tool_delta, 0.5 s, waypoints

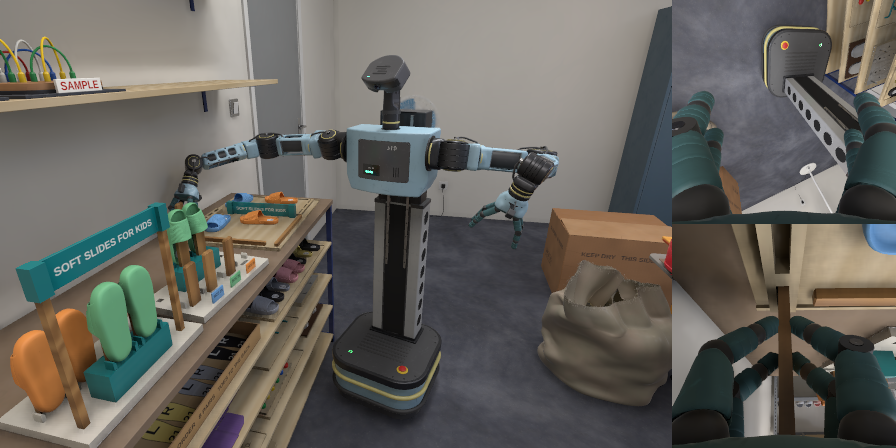R -582 515 1375, -12 79 -60, 98 0 -21, 5, tips 19 -10 131, 19 11 131, -19 10 131, -19 -11 131. L 461 456 1080, -25 92 30, -84 -36 40, 112, tips 19 66 131, 19 -66 131, -19 -66 131, -19 66 131. Base. Camera 594, -1 37 93, 100 2 0

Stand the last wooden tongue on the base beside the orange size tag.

R481503479500500500495t500528482i500461470m500461469r500539471 L500500500500500500500 B499500500
